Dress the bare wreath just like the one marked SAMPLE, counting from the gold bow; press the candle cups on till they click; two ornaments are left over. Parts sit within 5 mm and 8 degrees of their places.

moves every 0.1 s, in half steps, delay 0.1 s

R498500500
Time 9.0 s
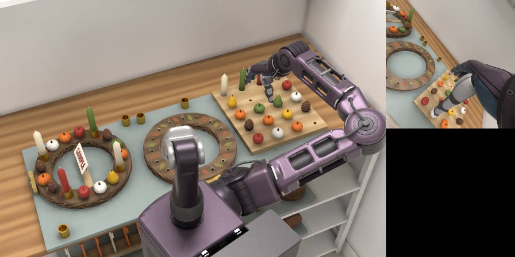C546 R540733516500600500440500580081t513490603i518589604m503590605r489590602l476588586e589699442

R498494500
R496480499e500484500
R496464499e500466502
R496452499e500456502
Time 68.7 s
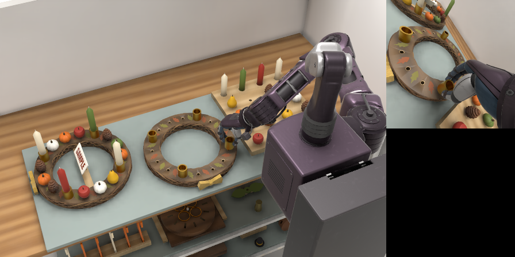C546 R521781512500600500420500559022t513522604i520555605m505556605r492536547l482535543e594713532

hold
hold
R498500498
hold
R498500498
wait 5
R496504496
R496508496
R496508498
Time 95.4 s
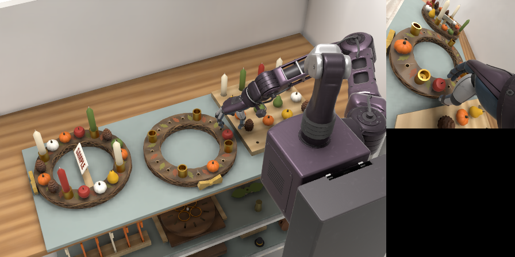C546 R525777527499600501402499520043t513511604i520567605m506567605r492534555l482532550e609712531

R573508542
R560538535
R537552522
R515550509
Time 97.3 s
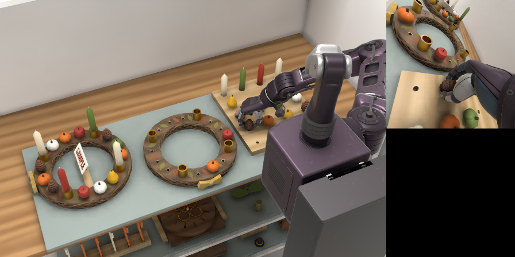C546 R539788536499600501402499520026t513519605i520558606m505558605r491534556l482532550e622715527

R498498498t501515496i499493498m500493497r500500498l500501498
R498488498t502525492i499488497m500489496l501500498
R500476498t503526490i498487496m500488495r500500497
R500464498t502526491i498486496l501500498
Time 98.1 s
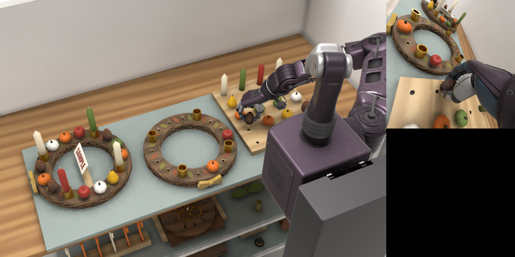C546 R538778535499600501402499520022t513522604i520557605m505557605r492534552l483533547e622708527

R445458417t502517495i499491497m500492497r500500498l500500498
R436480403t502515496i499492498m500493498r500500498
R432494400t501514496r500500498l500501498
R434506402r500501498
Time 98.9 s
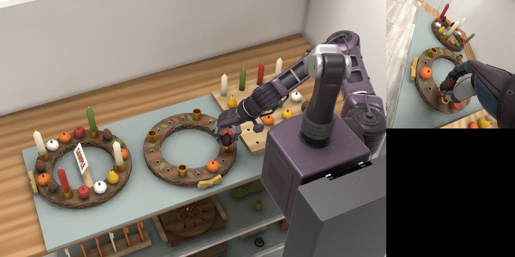C546 R518772503500600501402500520023t513521604i520557605m505557605r492535548l482534543e597712532

R496526494l500501500
R500514498t501517495m500492497r499501499
R500504498
hold
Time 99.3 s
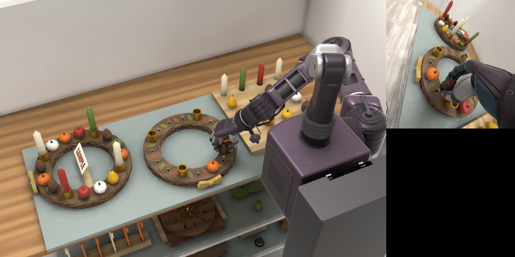C546 R517777501500600501402499520023t513521604i520557605m505557605r492535547l482535543e594716532

hold
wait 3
R498508496
R498514496
R498516496
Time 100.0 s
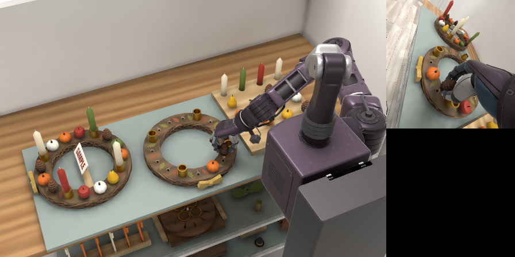C546 R517778500500600500402499520023t513521604i520557605m505557605r491536547l482535543e595717532

R498512498
R498510500
R496506500
R496506500
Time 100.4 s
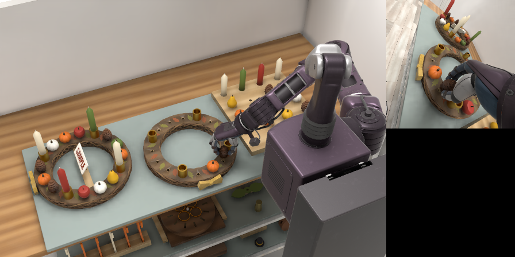C546 R517781501500600501402499520023t513521604i520557605m505557605r491536547l482535543e594719532

R498506498
hold
hold
hold
R498508498
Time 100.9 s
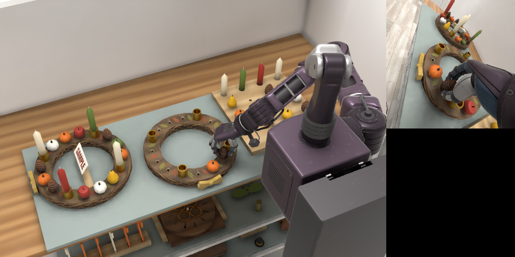C546 R516782501499600501402499520023t513521604i520557605m505557605r491536547l482535543e594720532

R498516498
R500520496
R500516498
R498508498
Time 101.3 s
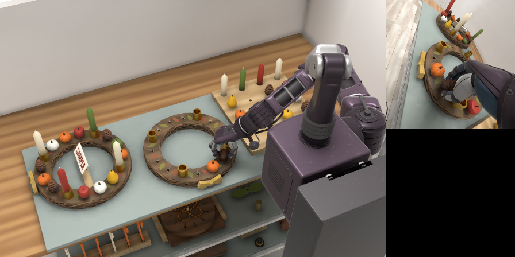C546 R517785501500600500402500520023t513521604i520557605m505557605r491536547l482535543e594722532

R498502498
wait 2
Rt500509498i500495499m500496499
Rt500501500i500499500m500499500
Rt500498500i500502500m500502500
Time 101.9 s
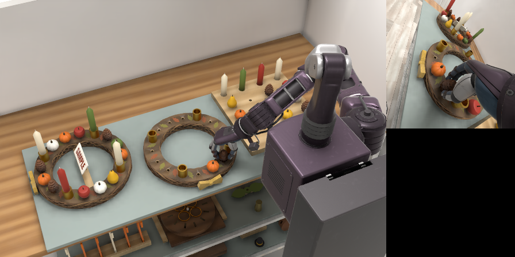C546 R516785501499600501402499520023t513521604i520557605m505557605r491536547l482535543e594723532

Rt500496500i499504500m500504500
Rt500491500i499510500m500510500r500500501l500500501
Ri500509500m500509500r501497503l501498504
Rt500495500r500498505l500499503
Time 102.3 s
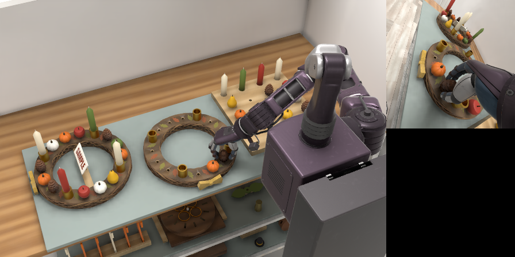C546 R516785501499600501402499520033t513516604i519561605m505561605r491536547l481535543e594723532

Ri501502500m500502500r500499503l501498505
Rr500500502l500500503
Rr500501503
R498490498l500500501
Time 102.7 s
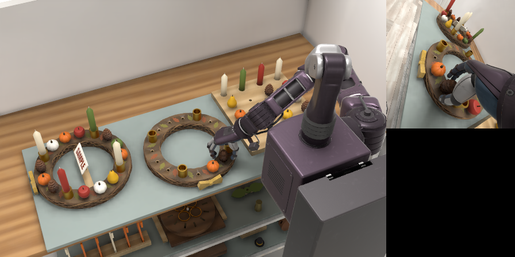C546 R516785501500600501402499520044t513511604i520568605m505568605r492534551l482533548e594723532

R498474498r500501503l500500501
R506454504500502500500r500500502
R523438513500504500500
R548442525500506498500r500499501
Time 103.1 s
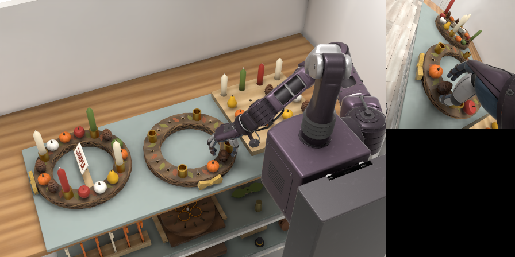C546 R517781501499600501402499520044t513511604i520568605m505568606r492535555l482534549e595719532

R570464538500506498500
R585486547500508500500
R589496553500508500500
R589500553500510500500e608480460
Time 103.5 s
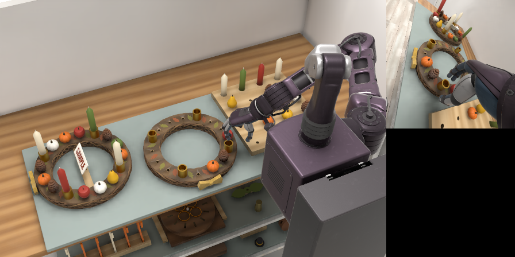C546 R530772509499600501403499525044t513511604i520568605m505568606r492534556l482534549e612711530

R589500553500510498500e601482452
R587506549500510498500e595490448
R585514549500508498500
R575532546500508500500
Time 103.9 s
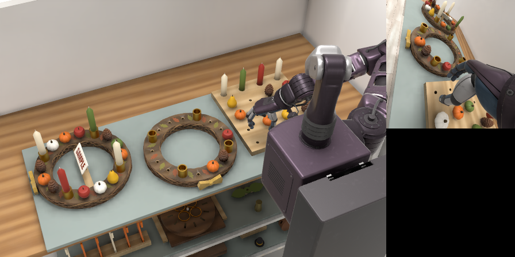C546 R548773520500600500405500532044t513511604i520568605m505568606r492534556l482534549e634709521

R558554535500508500500
R537562522
R517556511
R502540504500502498500
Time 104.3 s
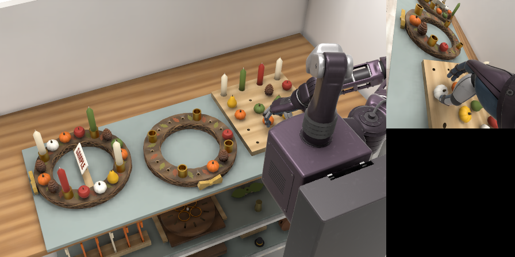C546 R561782528499600500407499536044t513511604i520568605m505568606r492534556l482534549e644712514

R498528498
R498516498
hold
hold
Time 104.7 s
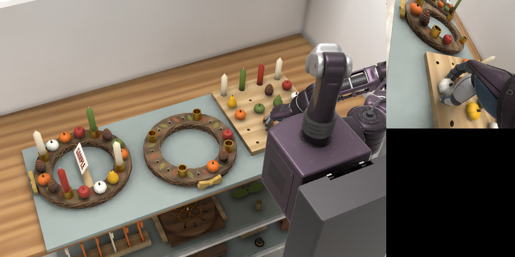C546 R562789529500600500407500537044t513511604i520568605m505568606r492534556l482534549e643715515

hold
hold
R498500498
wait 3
Rt500505500i500495500m500495500l501499501
hold
Rt500505500i500495500m500495500
